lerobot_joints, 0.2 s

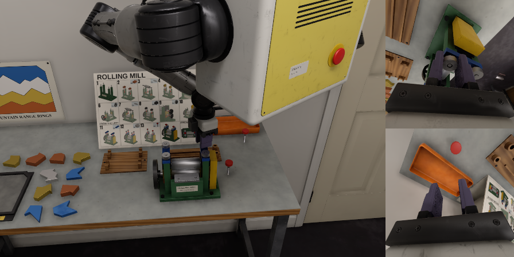R joints 27 57 -61 114 51 -78 35, 369 -299 189, 0 0 -100, -29 96 0, 31. L joints 80 -1 -136 114 57 -55 -152, 255 -10 180, 0 -1 -100, -98 21 0, 23. Torso joints 703. Base. Camera -422 521 830, 66 -48 -57, -59 -81 -1
{"right_j1.pos": 27.4, "right_j2.pos": 57.1, "right_j3.pos": -61.4, "right_j4.pos": 113.7, "right_j5.pos": 51.3, "right_j6.pos": -78.4, "right_j7.pos": 35.5, "right_grip.pos": 33, "left_j1.pos": 79.7, "left_j2.pos": -1.4, "left_j3.pos": -135.9, "left_j4.pos": 114.3, "left_j5.pos": 56.7, "left_j6.pos": -55.0, "left_j7.pos": -151.5, "left_grip.pos": 25, "t1.pos": 703.2, "forward.pos": 0.0, "left.pos": 0.0, "turn_left.pos": 0.0}

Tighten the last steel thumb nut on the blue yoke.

{"right_j1.pos": 27.5, "right_j2.pos": 57.1, "right_j3.pos": -61.4, "right_j4.pos": 113.8, "right_j5.pos": 51.3, "right_j6.pos": -78.4, "right_j7.pos": 35.5, "right_grip.pos": 33, "left_j1.pos": 82.4, "left_j2.pos": -4.5, "left_j3.pos": -138.9, "left_j4.pos": 114.2, "left_j5.pos": 57.5, "left_j6.pos": -51.2, "left_j7.pos": -164.0, "left_grip.pos": 0, "t1.pos": 703.0, "forward.pos": 0.0, "left.pos": -0.2, "turn_left.pos": 0.0}
